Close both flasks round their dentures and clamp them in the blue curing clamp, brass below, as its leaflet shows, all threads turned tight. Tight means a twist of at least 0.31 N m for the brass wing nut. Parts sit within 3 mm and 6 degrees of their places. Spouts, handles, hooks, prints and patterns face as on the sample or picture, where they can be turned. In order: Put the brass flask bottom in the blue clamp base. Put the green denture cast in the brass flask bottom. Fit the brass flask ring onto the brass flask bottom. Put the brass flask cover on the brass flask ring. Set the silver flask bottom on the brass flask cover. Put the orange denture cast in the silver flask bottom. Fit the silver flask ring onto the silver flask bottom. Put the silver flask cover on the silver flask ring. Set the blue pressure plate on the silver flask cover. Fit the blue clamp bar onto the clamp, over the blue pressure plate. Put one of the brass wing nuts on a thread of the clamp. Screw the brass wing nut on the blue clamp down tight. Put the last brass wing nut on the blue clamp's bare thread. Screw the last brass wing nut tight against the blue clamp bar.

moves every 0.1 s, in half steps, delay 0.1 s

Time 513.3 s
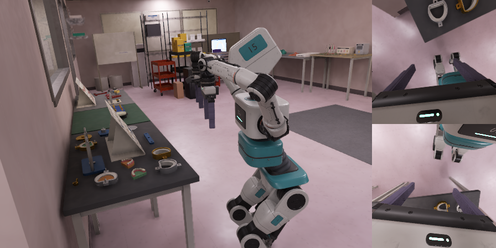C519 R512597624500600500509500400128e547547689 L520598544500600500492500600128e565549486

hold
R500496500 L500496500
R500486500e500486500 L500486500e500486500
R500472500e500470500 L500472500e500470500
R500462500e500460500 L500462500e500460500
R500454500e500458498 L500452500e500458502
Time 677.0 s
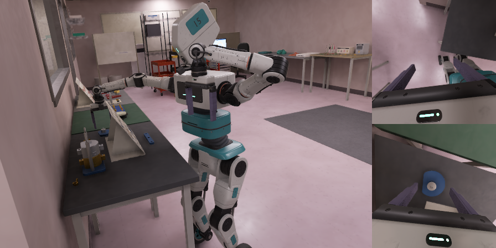C519 R342646701500600500588500548107e416568706 L510583518500600500436500577128e581536503

R500548500
R500542500
R500534500
R500518500
hold
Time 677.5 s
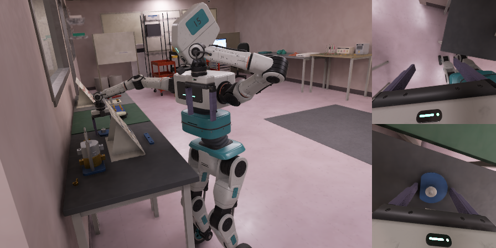C519 R342657701500600500588499548107e415570704 L510583518500600500436500577128e581536503

hold
R500500500499500502470
hold
hold
hold
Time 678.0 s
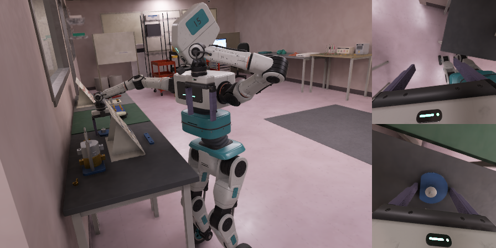C519 R342657701499600500588501548107e415570704 L510583518500600500436500577128e581536503

hold
hold
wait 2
R500492500
R500482500
R498468499
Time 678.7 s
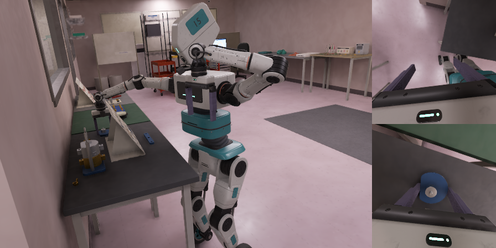C519 R342657701500600500588500548089e415570705 L510583518500600500436500577128e581536503

R499454497500500500500
R501428498
R499410497
R499402497499502502500
R501400498
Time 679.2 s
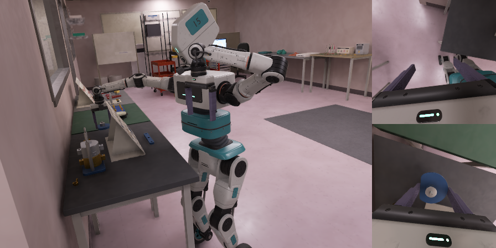C519 R342643701500600500588500548089e417568707 L510582518500600500436500577128e581536503

R500398496
R500400493
R501400491500502500500
R500400488
R498400483
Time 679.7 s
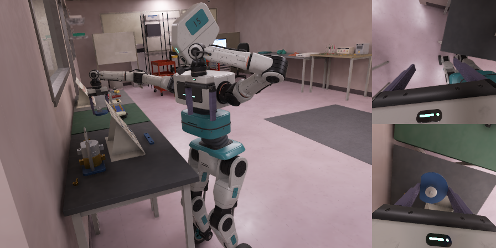C519 R342614700500600500589500546089e415560703 L510582518500600500436500577128e581536503

R497402473
R497410457500502500500
R494422441
R493438427
R493452415502500501500
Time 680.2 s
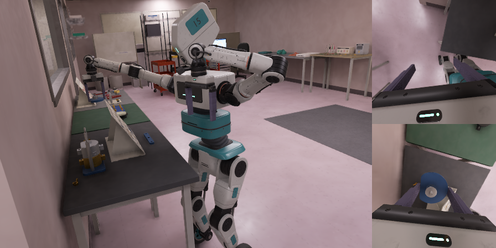C519 R341592691501600499589500545089e412550693 L510582518500600500436500577128e581536503

R495464409
R496474407500502500500
R498480407
R499484405499502502500
R504488405
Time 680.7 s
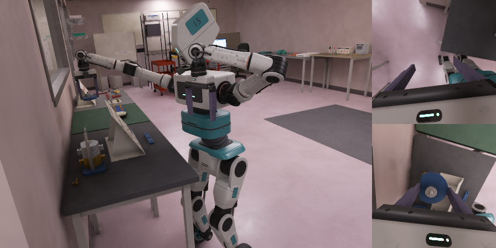C519 R339584666501600500590499544089e408545677 L510583518500600500436500577128e581536503

R506490405
R508490406500502500500
R511492405
R514492407
R518492409499502502500
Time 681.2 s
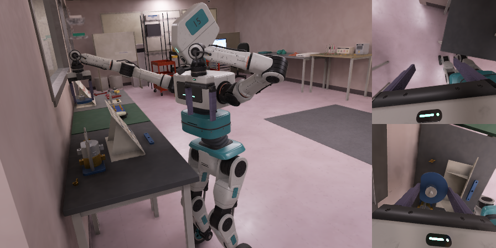C519 R341583640500600500590499543089e406543663 L510583518500600500436500577128e581536503

R522492409
R527494409
R529496409500502500500e508492449
R531496410e510492446
R533496411e515496446
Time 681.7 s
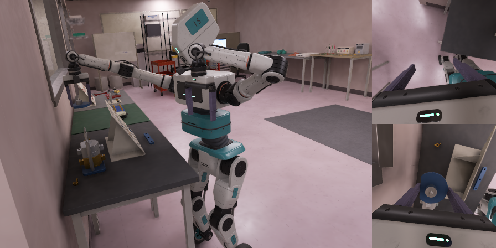C519 R347584614500600500591500541089e407542649 L510582518500600500436500577128e581536503

R535498412e517498445
R538502414500502500500e518502444
R537504415e521504443
R538512418e521508447
R538524422e518512457
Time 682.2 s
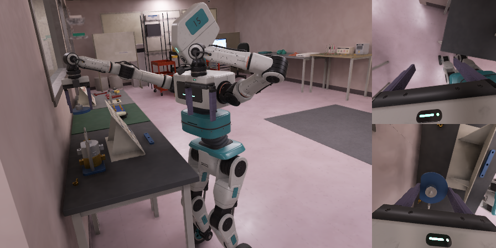C519 R356585589500600501592500540089e411543633 L510583518500600500436500577128e581536502

R531546435498502499500e504520481
R523564451e491526504
R515578474
R508584491
R501576498
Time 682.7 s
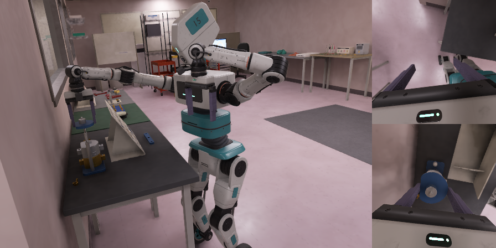C519 R364601573500600500592500539089e411549629 L510583518500600500436500577128e581536503

R502562501
R502538501
R502518501
R500508500
R502508501
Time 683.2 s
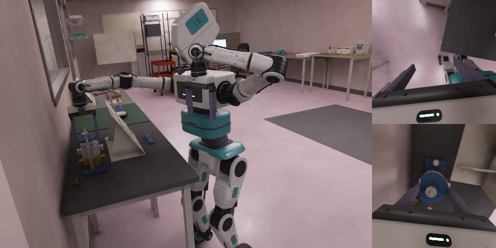C519 R364618572501600500592499539089e407556633 L510583518500600500436500577128e581536503

hold
hold
hold
hold
hold
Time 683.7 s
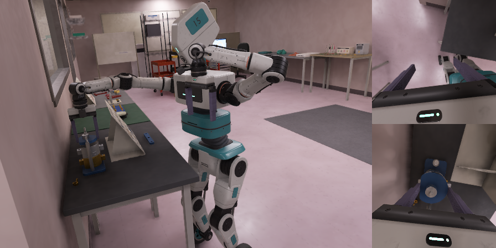C519 R364619573501600500592499539089e407557634 L510583518500600500436500577128e581536503

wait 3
R502494501
R505498503501500503500
R505502503
R502504501
R500504500
R502504501
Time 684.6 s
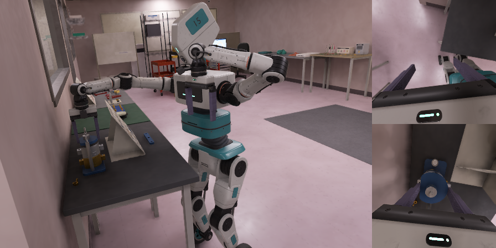C519 R364621573500600500592500539089e406557635 L510583518500600500436500577128e581536503

R502504501
R502504501
R500502500
hold
R502496501
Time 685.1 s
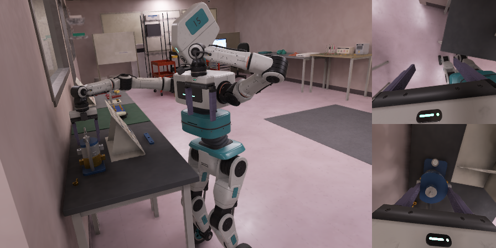C519 R364624573500600500592500539089e406558636 L510583518500600500436500577128e581536502

hold
hold
R502500501500500500510
hold
hold
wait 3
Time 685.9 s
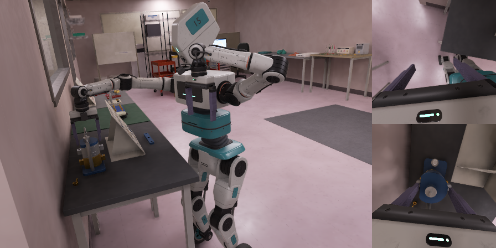C519 R364623573500600500592500539099e406558636 L510583518500600500436500577128e581536502

R498496499
R498486499
R500466500
R502442501
R502420501500500500491
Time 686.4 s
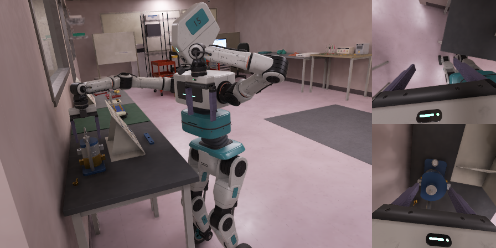C519 R364616573500600500592500539099e407555635 L510583518500600500436500577128e581536502

R501408503
R503402506500502500468
R506400513
R514412531500502500460
R525432556501502498467
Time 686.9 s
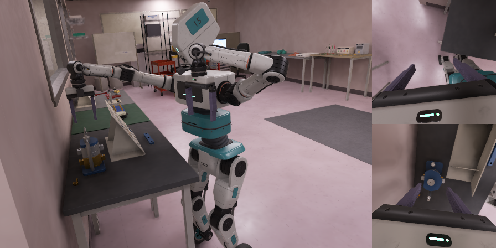C519 R366592575500600499593501538073e411546632 L510583518500600500436500577128e581536502

R532456576501504498485
R541478586
R549492588500502500500e491490620
R556502587501504498500e505486616
R563508583501504498500e509496604
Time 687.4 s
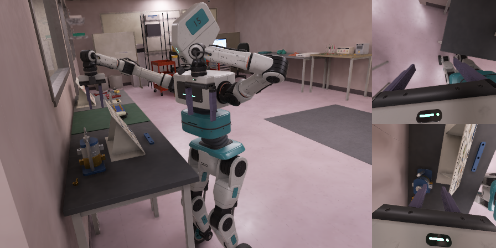C519 R376583597499600500593501535048e408540659 L510583518500600500436500577128e581536502

R570510575501504498500e512508595
R577512567e518504584
R583514559502502497500e522504575
R588516551502504497500
R592518544
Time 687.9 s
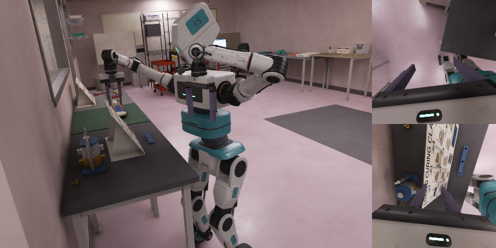C519 R397586616499600500595501533048e412540685 L510583518500600500436500577128e581536503

R592526537499502497500
R589540533499504497500
R573558526
R551578516502502497500
R530594508502502497500e498530515
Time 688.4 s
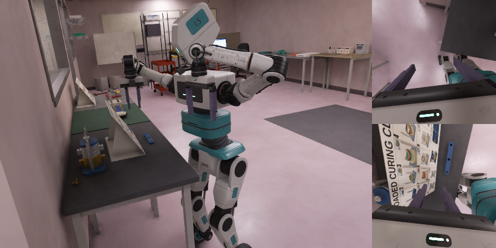C519 R419597625499600499595501530048e415547698 L510582518500600500436500577128e581536503

R514600504e499526513
R506588501e498522511
R502568501e500512507
R500548500e501502505
R500528500e501500503
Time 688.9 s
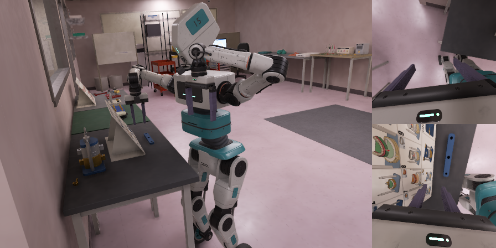C519 R422621626500600501596500529048e415553700 L510583518500600500436500577128e581536503

R498514499e500498500
hold
hold
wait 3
R500502500
R500502500500502500500
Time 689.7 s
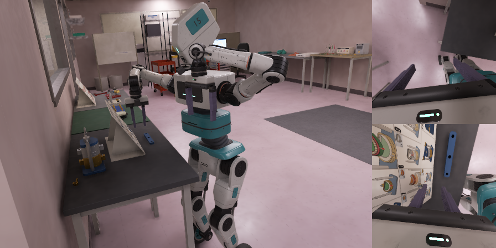C519 R422623626500600500596500529048e415553700 L510583518500600500436500577128e581536503

hold
hold
B496500501
B487500504
B475500508
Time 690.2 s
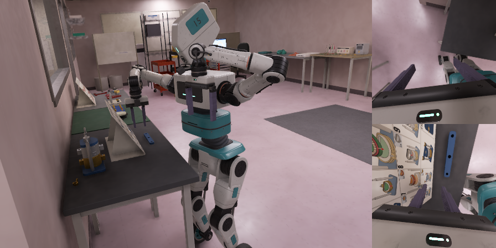C519 R422624626500600500596500528048e415553701 L511583518500600500436500577128e582536503

B462500513
B451499516
B444499518
B441499520
B440499520
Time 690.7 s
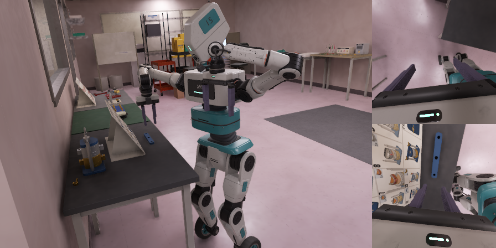C519 R442624637500600500594500534048e432553712 L536583535500600500432500573128e611536526

B441499519
B446499518
B454499516
B465499512
B477500508
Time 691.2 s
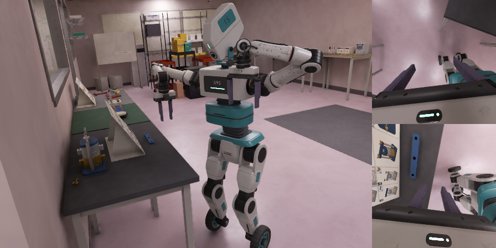C519 R462623650500600500592500540048e446553723 L563582554500600500427500569128e635536547

B490500503
hold
hold
hold
hold
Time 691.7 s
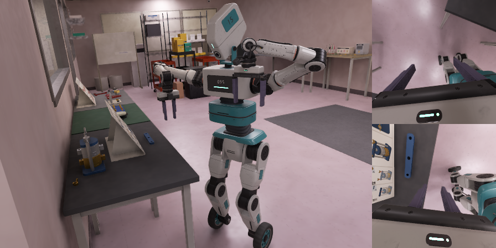C519 R466624653500600500591500541048e449553726 L568583558500600500426500568128e640536552

hold
hold
R486508502
R471518505500502500500
R451530508
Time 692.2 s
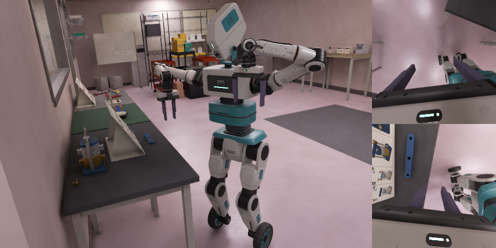C519 R465624653500600500591500541048e449553726 L568583558500600500426500568128e640536552

R434540510500504500500e501538518
R426544511500506500500
R422546513499506502500
R420548512499506502500
R420548512
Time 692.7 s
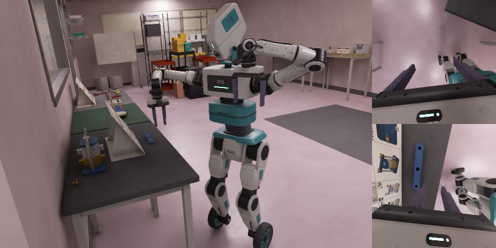C519 R447635656501600500593499537048e449562730 L568583558500600500426500568128e640536552

R426546511500502503500
R434542510e495516494
R454532507e495520494
R475522503e496512495
R489510501e500500500
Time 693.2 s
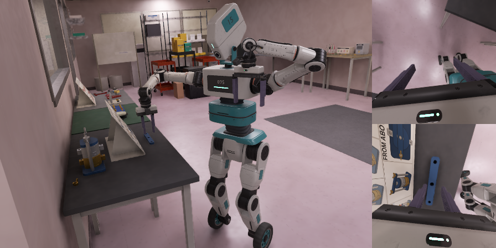C519 R428647659500600500594499535048e448566729 L568583558500600500426500568128e640536552

R496502499e500498500
hold
hold
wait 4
R498500499
hold
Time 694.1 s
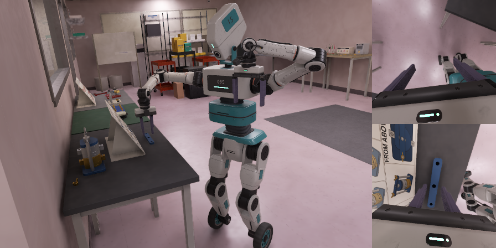C519 R427649659500600500594500535048e448566729 L568583558500600500426500568128e640536552

hold
hold
R503518500
R503534500
R500540500
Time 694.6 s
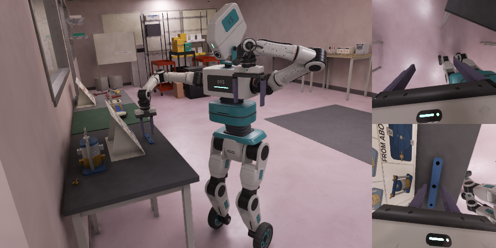C519 R427651658500600500593500535048e448566729 L568583558500600500426500568128e640536552

R500536500
R500520500
R500506500
hold
R500500500500500500470
hold
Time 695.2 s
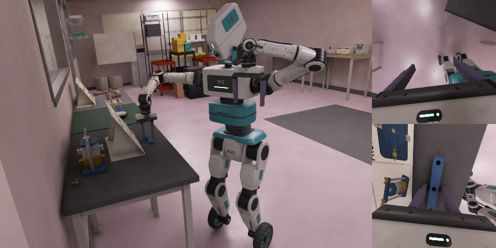C519 R427657658500600500594500535048e447567727 L568583558500600500426500568128e640536552

hold
hold
hold
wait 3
R498484503
R493468509
